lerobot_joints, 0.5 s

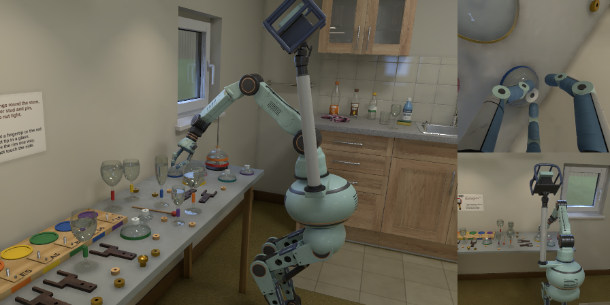R joints 2 33 90 52 40 -59, 594 109 56, 27 50 -82, 89 20 41, 37, tips 0 -8 147, 25 14 147, -38 22 147. Torso joints 154. Base. Camera -323 1780 611, 34 -91 -24, -93 -36 4
{"j1.pos": 1.6, "j2.pos": 33.5, "j3.pos": 89.9, "j4.pos": 51.7, "j5.pos": 40.4, "j6.pos": -58.9, "grip.pos": 26, "thumb_x.pos": 0.0, "thumb_y.pos": -7.8, "thumb_z.pos": 146.9, "index_x.pos": 24.8, "index_y.pos": 14.1, "index_z.pos": 146.5, "middle_x.pos": -37.5, "middle_y.pos": 21.5, "middle_z.pos": 146.5, "t1.pos": 154.4, "forward.pos": 0.0, "left.pos": 0.0, "turn_left.pos": 0.0}

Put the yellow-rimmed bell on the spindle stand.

{"j1.pos": 1.6, "j2.pos": 29.1, "j3.pos": 88.6, "j4.pos": 47.0, "j5.pos": 44.1, "j6.pos": -52.6, "grip.pos": 26, "thumb_x.pos": 0.0, "thumb_y.pos": -7.9, "thumb_z.pos": 147.8, "index_x.pos": 25.0, "index_y.pos": 14.2, "index_z.pos": 147.0, "middle_x.pos": -37.7, "middle_y.pos": 21.8, "middle_z.pos": 146.5, "t1.pos": 154.4, "forward.pos": -0.1, "left.pos": 0.2, "turn_left.pos": 0.0}
